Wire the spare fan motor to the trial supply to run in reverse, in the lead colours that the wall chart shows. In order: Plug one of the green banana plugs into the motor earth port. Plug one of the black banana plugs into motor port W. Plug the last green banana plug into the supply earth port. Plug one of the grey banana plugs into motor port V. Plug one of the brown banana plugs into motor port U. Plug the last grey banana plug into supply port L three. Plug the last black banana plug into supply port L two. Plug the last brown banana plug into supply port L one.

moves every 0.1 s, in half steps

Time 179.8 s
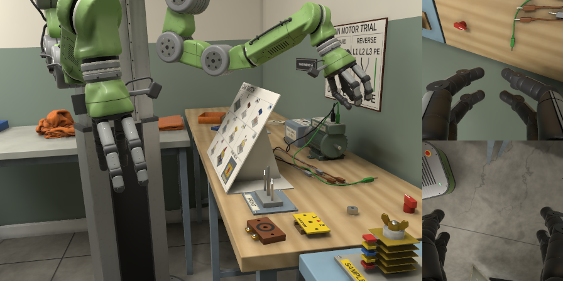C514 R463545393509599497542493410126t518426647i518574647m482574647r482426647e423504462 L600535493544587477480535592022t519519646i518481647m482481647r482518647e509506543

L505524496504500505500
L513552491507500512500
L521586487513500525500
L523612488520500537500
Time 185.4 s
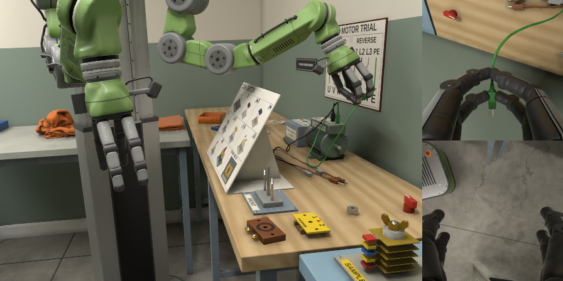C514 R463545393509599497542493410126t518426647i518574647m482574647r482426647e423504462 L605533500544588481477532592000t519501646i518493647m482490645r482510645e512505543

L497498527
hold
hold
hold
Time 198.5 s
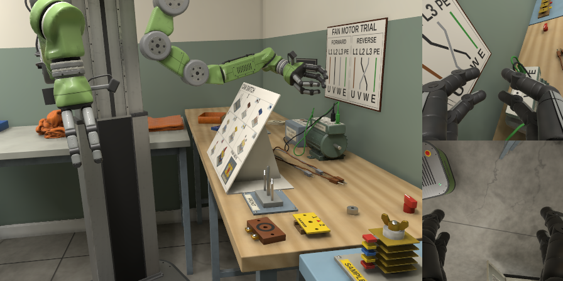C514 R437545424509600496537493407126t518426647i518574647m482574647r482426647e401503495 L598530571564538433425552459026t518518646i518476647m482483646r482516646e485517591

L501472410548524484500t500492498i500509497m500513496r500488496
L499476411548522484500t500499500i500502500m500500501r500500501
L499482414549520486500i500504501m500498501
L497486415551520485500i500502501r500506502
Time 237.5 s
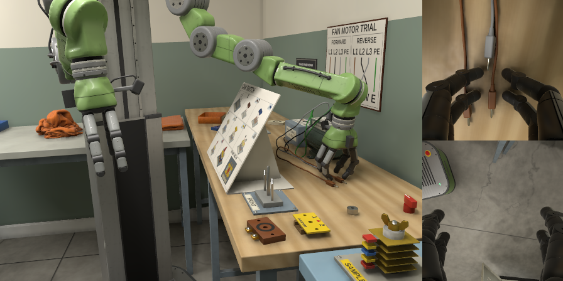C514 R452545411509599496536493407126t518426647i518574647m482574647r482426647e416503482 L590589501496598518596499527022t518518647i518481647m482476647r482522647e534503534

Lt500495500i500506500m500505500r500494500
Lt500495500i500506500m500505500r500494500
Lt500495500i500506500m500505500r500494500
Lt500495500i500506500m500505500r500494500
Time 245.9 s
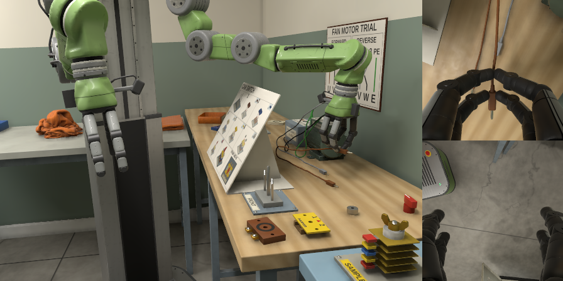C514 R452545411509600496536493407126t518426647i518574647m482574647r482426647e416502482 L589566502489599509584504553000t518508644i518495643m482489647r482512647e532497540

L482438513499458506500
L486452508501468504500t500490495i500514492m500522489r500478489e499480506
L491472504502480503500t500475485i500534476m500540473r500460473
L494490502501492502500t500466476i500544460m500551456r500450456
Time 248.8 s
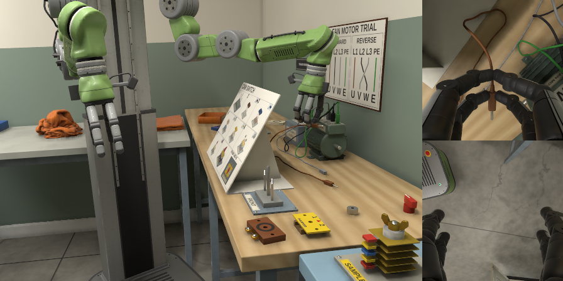C514 R443545441509600496537493407126t518426647i518574647m482574647r482426647e407502513 L577556535485599506569506572000t518506641i518496641m482490646r482511646e521493573

Lt500493495i500513493m500526486r500474486
Lt500499499i500504498m500517492r500483492
Lt500505502i500494503m500507497r500493497
Lt500506503i500492504m500505498r500495498
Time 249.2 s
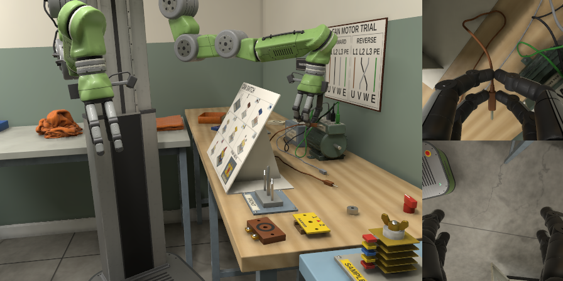C514 R442545442509599496537493407126t518426647i518574647m482574647r482426647e407502513 L576556536485599506569506573000t518509642i518494643m482488647r482512646e520493574

hold
Lt500493498i500509496m500518492r500483492
Lt500476487i500532479m500537476r500463476
Lt500465476i500545460m500550457r500450457
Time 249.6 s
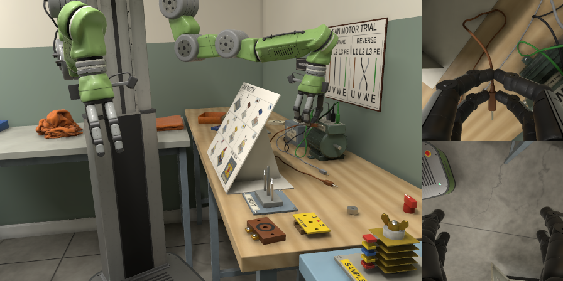C514 R443545442509600496537493407126t518426647i518574647m482574647r482426647e407502513 L576556535485599506569506573000t518506642i518496642m482489646r482511646e520493573

Lt500472479i500538466m500548459r500451459
Lt500478485i500531476m500543469r500458469
Lt500485490i500524484m500536477r500464478
Lt500491494i500516490m500529484r500472484
Lt500497498i500507497m500520491r500481491
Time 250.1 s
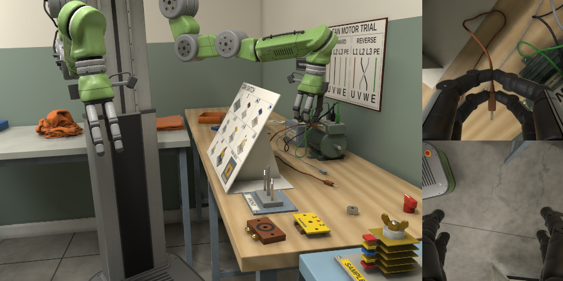C514 R443545442509600496537493407126t518426647i518574647m482574647r482426647e407502513 L576556536485599506569506573000t518506641i518496642m482489646r482511646e520493573

Lt500504501i500498502m500510496r500490496
Lt500507503i500493504m500505498r500495499
hold
Lt500493497i500509495m500520491r500481491
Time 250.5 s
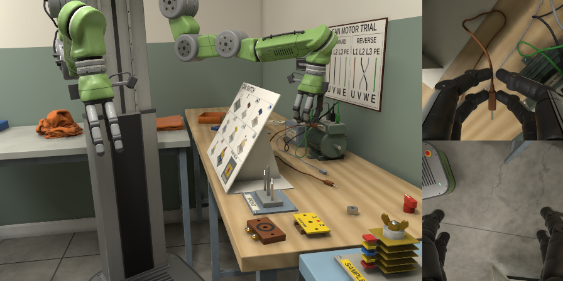C514 R442545442509600496537493407126t518426647i518574647m482574647r482426647e407502513 L576556536485599506569506573005t518512644i518491645m482488647r482512647e520493574

Lt500475486i500532477m500539475r500461474
Lt500464475i500544459m500551456r500449455
Lt500472480i500537468m500548460r500452460
Lt500478486i500530477m500542469r500458469
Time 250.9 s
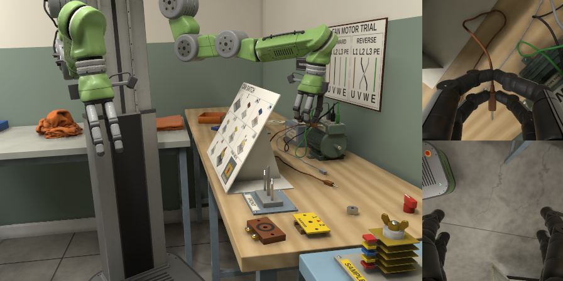C514 R442545442509600496537493407126t518426647i518574647m482574647r482426647e407502513 L576556536485599506569506573000t518506642i518496642m482489646r482511646e520493573

Lt500485490i500523484m500535477r500465477
Lt500491495i500515492m500527485r500472485
Lt500498498i500506497m500519491r500481491
Lt500504501i500497502m500509496r500491496
Lt500507502i500493504m500505498r500495498
hold
Lt500497500i500503499m500513495r500487495
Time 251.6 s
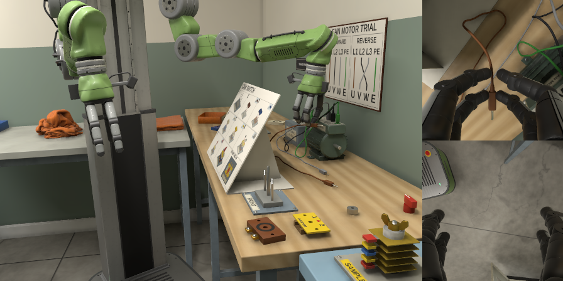C514 R442545442509600496537493407126t518426647i518574647m482574647r482426647e407502513 L576556536485599506569506573007t518513643i518490645m482488647r482512647e520493573

Lt500479490i500527482m500534480r500466480
Lt500466478i500543463m500548461r500452461
Lt500471479m500549459r500451459
Lt500478484i500531475m500543468r500457468
Lt500484490i500524484m500536477r500464477
Lt500491494i500516490m500528484r500472484
Lt500497498i500508496m500520490r500480490
Lt500504501i500498501m500510496r500490496
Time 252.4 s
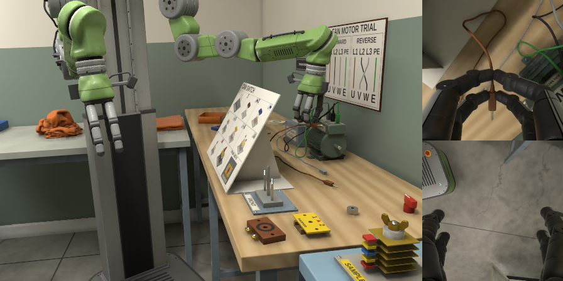C514 R442545442509600496537493407126t518426647i518574647m482574647r482426647e407502513 L576556536485599506569506573000t518506641i518496642m482489646r482511646e520493573

Lt500507502i500493504m500505498r500495498
Lt500506502
Lt500497500i500503499m500513495r500487495
Lt500479490i500527483m500533480r500466480
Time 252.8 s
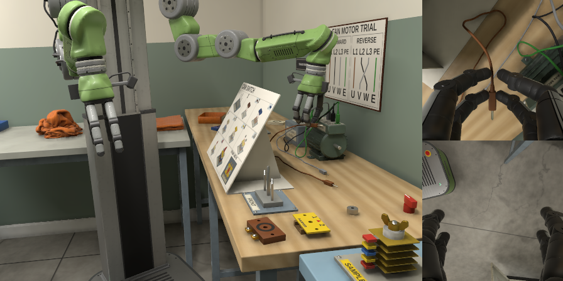C514 R442545442509600496537493407126t518426647i518574647m482574647r482426647e407502513 L576556536485599506569506573006t518513643i518490645m482488647r482512647e520493573

Lt500467478i500543463m500548461r500452461
Lt500471479m500549459r500451459
L495494506498494501500t500478485i500531475m500543468r500457468
L489486513495484504500t501484490i500524484m500536477r500464477
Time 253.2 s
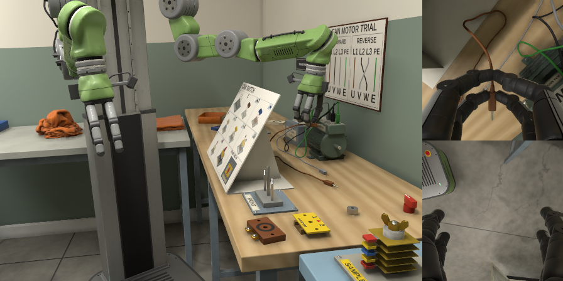C514 R443545442509600496537493407126t518426647i518574647m482574647r482426647e407502513 L576556536484599505567507573000t518505641i518496642m482490646r482511646e520493574

L484476522490470507500t501491494i500516490m500528484r500472484
L481470529485458511500t500497498i500507497m500520491r500480491e489498535
L482468533484450512500t500504501i500498502m500510496r500490496e488500541
L486468535482448513500t500506503i500492504m500505499r500495499
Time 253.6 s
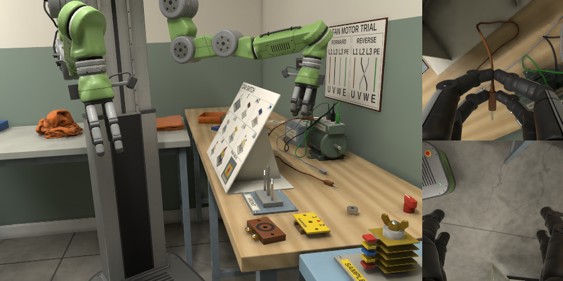C514 R442545442509600496537493407126t518426647i518574647m482574647r482426647e407502513 L573550541479597491544518588000t518508642i518496642m482489647r482511647e517492581

L492470533482450513500m500505498r500495498
L495476534481450514500t500494498i500507496m500517492r500483492e487504539
L499476533481450514500t500477487i500531479m500537476r500463476e485514541
L502478536479452513500t500466476i500545460m500550457r500450457e484516539
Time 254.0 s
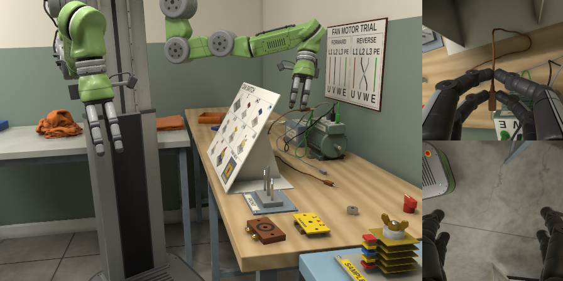C514 R442545442509600496537493407126t518426647i518574647m482574647r482426647e407503513 L572545546477593472511531594000t518508643i518494643m482489647r482512647e513493590

Re500498497 L506478535478452514500t500472481i500537468m500547461r500452461e483518537
L506480535476454515500t500479486i500530477m500541470r500458470
L508482534476454515500t500486491i500523485m500534479r500465479
L512484533475454513500t500492495i500515492m500527486r500473486
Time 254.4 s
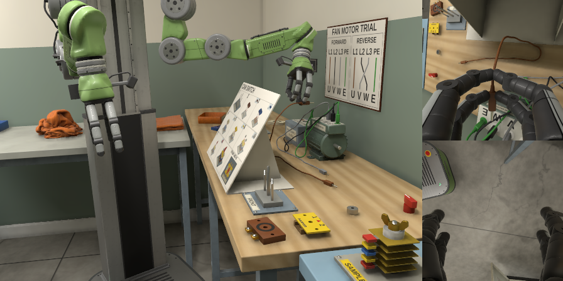C514 R443545442509600496537493407126t518426647i518574647m482574647r482426647e407502513 L574540553483583447471547583000t518505641i518496642m482490646r482511646e508495598

L515486534473454515500t500498499i500506498m500518492r500482492
L515486534472454516500t500505502i500496503m500508497r500492497
L516488533472456516500t500506502i500493503m500505498r500495498
L518490531471458514500i500493503
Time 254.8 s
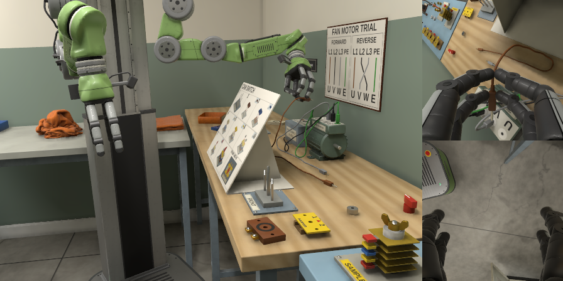C514 R442545442509600496537493407126t518426647i518574647m482574647r482426647e407502513 L578537560496569428441556558001t518510643i518493644m482488647r482512647e504497604

L520492530469458515500t500494497i500508496m500517492r500482492
L521494529467458516500t500477487i500531479m500537476r500463476
L523496528466462518500t500466476i500544460m500550457r500450457
L525498527466462518500t500472481i500537468m500548461r500452461
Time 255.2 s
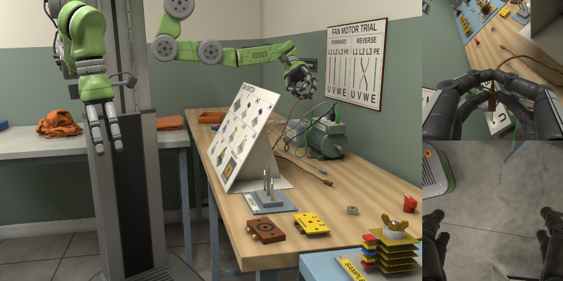C514 R442545442509600496537493407126t518426647i518574647m482574647r482426647e407502513 L584535565512551415421557523000t518506641i518496642m482490646r482511646e500500607

L526500525466464518500t500479487i500530477m500541470r500459470
L525502524465464520500t500486491i500523484m500534478r500465478
L525506521462466523500t500492496i500515492m500527486r500473486
L527508517461466521500t500499499i500506497m500518492r500482492
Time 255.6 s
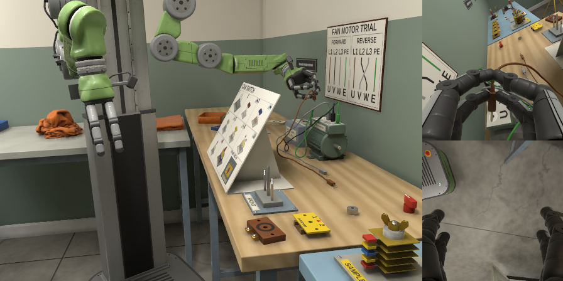C514 R443545442509600496537493407126t518426647i518574647m482574647r482426647e407502513 L590535570529531409412546488000t518506641i518496642m482489646r482511646e498503609

L529512513461468521500t500505502i500496502m500508497r500492497
L527516510461470524500t500507502i500493503m500505498r500495498
L528520504461472524500
L529524499461472524500t500494498i500508496m500517492r500482492
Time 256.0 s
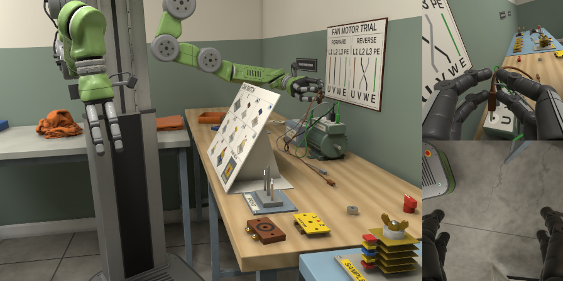C514 R443545442509600496537493407126t518426647i518574647m482574647r482426647e407502513 L596538572543514411411526461004t518511643i518492644m482488647r482512647e498507610

L525524494464476522500t500477488i500531480m500537477r500463477
L516522491471482519500t500465476i500544460m500550457r500450457
L510514493484490512500t500472481i500537468m500548461r500453461
Lt500479486i500530477m500542470r500459470e484538495
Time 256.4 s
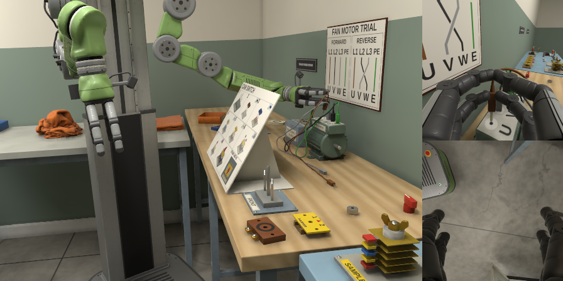C514 R443545442509600496537493407126t518426647i518574647m482574647r482426647e407502513 L602543571555500417417500445000t518505641i518496641m482490646r482510646e498511609

Lt500486491i500523485m500535478r500466479
Lt500492495i500515492m500527486r500473486
Lt500498499i500506498m500518492r500482492e482534496
Lt500505502i500496503m500508497r500492497e482534496
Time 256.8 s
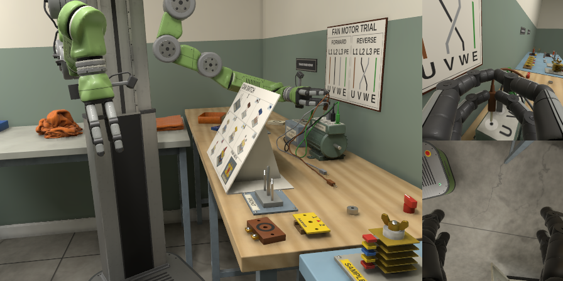C514 R442545442509600496537493407126t518426647i518574647m482574647r482426647e407502513 L602543571556500417417500444000t518507642i518496642m482489647r482511646e498512609

Lt500506502i500493504m500505498r500495498
Li500493503
Lt500495498i500506497m500515493r500485493
Lt500478488i500529480m500536478r500465478
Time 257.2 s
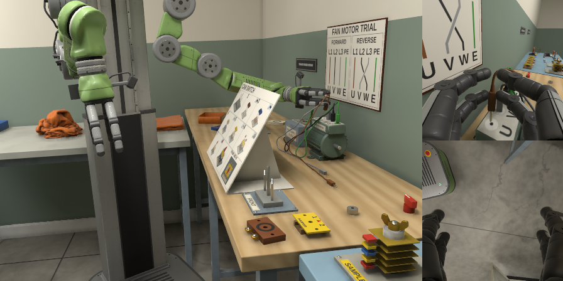C514 R443545442509600496537493407126t518426647i518574647m482574647r482426647e407502513 L602543571556500417417500444004t518511643i518491645m482488647r482512647e498512608

Lt500466477i500544461m500549458r500451459
Lt500471479i500539465m500549458r500451459
Lt500478485i500532474m500543467r500457468
Lt500484489i500525482m500537476r500464476
Lt500491494i500517489m500529483r500471484
Lt500497498i500509496m500521490r500480490
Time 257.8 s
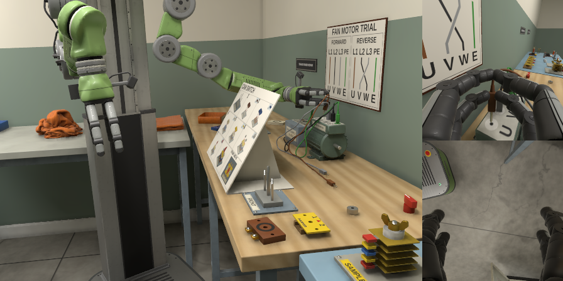C514 R443545442509600496537493407126t518426647i518574647m482574647r482426647e407502513 L602543571556500417417500444000t518506641i518496642m482489646r482511646e498512608

Lt500504501i500499501m500511496r500489496
Lt500507503i500493504m500505499r500495499
hold
Lt500520503i500477504m500506498r500494498
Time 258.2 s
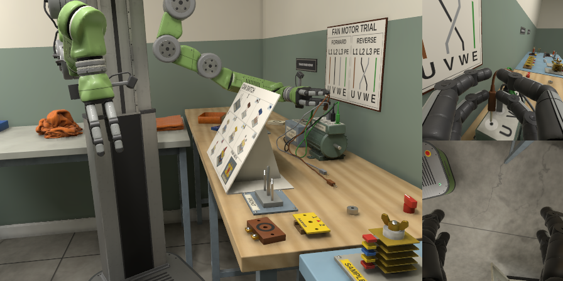C514 R443545442509600496537493407126t518426647i518574647m482574647r482426647e407502513 L602543571556500417417500444005t518512643i518491645m482488647r482512647e498512608

Lt500516502i500481502
Lt500511501i500486501
Lt500501501i500496500
hold
Lt500498501i500501500
Li500502500
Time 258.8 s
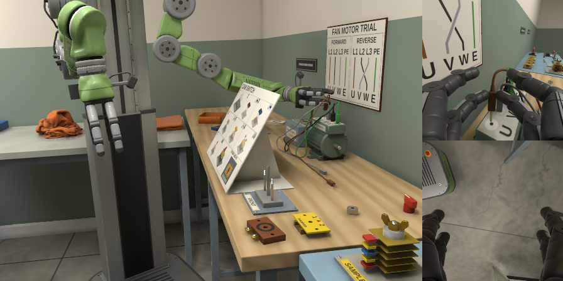C514 R443545442509600496537493407126t518426647i518574647m482574647r482426647e407502513 L602543571556500417417500444035t518525646i518474647m482488647r482512647e498512608

Lt500501500i500501500
Lt500503500i500499501
Lt500504500i500498501
Li500498501
Lt500502500
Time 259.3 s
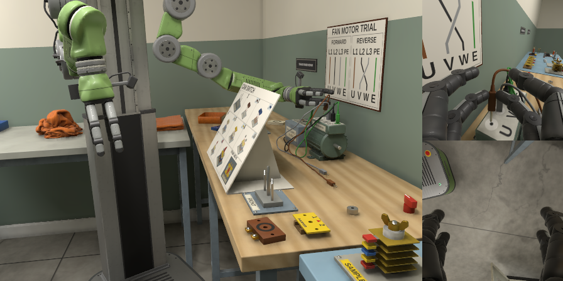C514 R443545442509600496537493407126t518426647i518574647m482574647r482426647e407502513 L602543571556500417417500444040t518529646i518473648m482488647r482512647e498512608

hold
Lt500494500i500504498m500515492r500485492
Lm500516492r500484492
hold
hold
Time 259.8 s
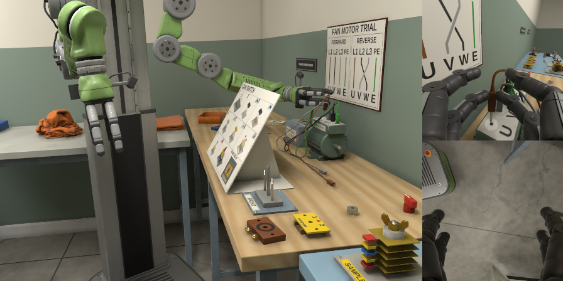C514 R443545442509600496537493407126t518426647i518574647m482574647r482426647e407502513 L602543571556500417417500444030t518523646i518477646m482489646r482511646e498512608

hold
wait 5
L496502501497498502500
L497506502495496504500
L499508498
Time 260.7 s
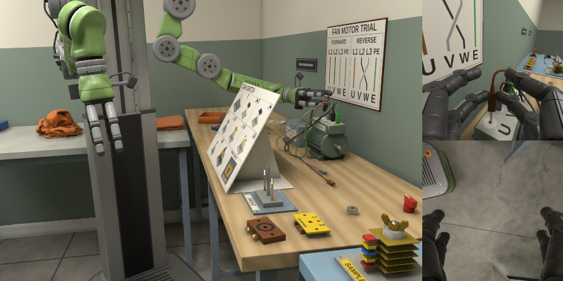C514 R443545442509600496537493407126t518426647i518574647m482574647r482426647e407502513 L602544571557500418418498443030t518523646i518477646m482489646r482511646e498512608

L502506496
L502506496
L500506497
L500504497
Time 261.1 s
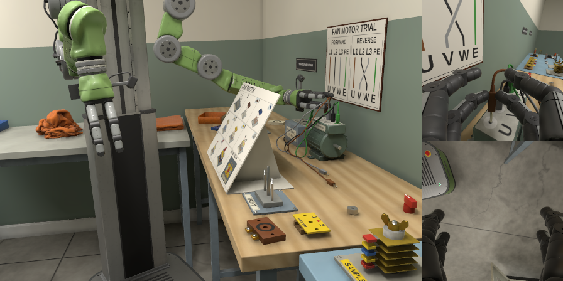C514 R443545442509600496537493407126t518426647i518574647m482574647r482426647e407502513 L603546570557500418418498443030t518523646i518477646m482489646r482511646e498513608

L499504498
L497504502
L496504505
L496504505
